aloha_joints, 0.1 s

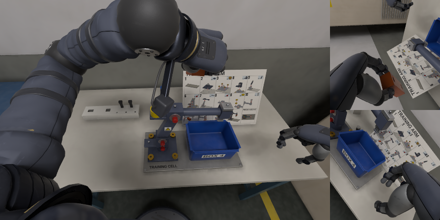R joints 88 85 -88 126 93 -53 -5, 431 -280 242, 0 0 -100, 71 71 0, 41, tips 15 18 124, 23 75 125, 6 75 126, -10 40 66, -21 39 60. L joints 92 31 -57 132 60 -95 2, 453 49 451, 71 24 -67, -30 95 2, 27, tips 15 -24 124, 23 -66 125, 7 -67 125, -10 -43 56, -22 -41 51. Torso joints 700. Base. Head 19 48. Camera 124 26 649, 63 22 -75, 33 -94 0
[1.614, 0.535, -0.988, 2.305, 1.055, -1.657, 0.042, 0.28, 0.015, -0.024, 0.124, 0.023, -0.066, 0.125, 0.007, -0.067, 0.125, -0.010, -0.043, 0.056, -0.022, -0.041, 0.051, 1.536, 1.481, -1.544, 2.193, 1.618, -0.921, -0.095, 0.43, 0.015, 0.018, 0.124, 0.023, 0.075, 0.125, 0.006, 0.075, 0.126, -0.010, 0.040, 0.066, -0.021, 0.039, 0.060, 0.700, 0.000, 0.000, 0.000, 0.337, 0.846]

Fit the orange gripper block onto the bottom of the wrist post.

[1.642, 0.381, -1.120, 2.376, 0.956, -1.747, 0.261, 0.13, 0.017, -0.052, 0.115, 0.022, -0.052, 0.121, 0.005, -0.053, 0.119, -0.011, -0.043, 0.056, -0.021, -0.041, 0.051, 1.533, 1.483, -1.547, 2.193, 1.616, -0.916, -0.096, 0.43, 0.016, 0.018, 0.124, 0.023, 0.074, 0.125, 0.006, 0.075, 0.126, -0.010, 0.040, 0.067, -0.021, 0.039, 0.060, 0.701, 0.000, 0.000, 0.000, 0.336, 0.845]
